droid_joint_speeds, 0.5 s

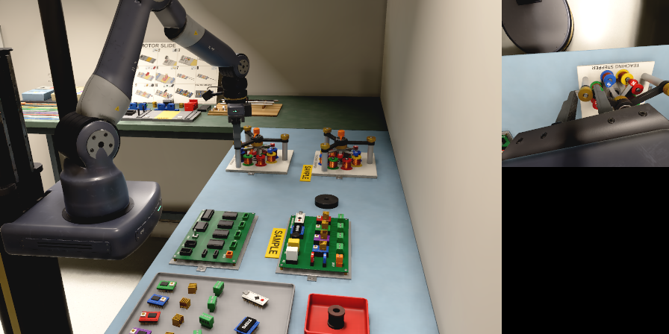R joints -54 37 86 0 57 -137, 334 371 93, 0 0 -100, -18 98 0, 33. Torso joints 512. Base. Camera 570 -952 540, -14 92 -37, 99 14 -3

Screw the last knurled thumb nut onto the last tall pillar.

[0.00, 0.00, 0.00, 0.00, 0.01, -0.41, 1.00, 0.000, 0.000, 0.000, 0.000]
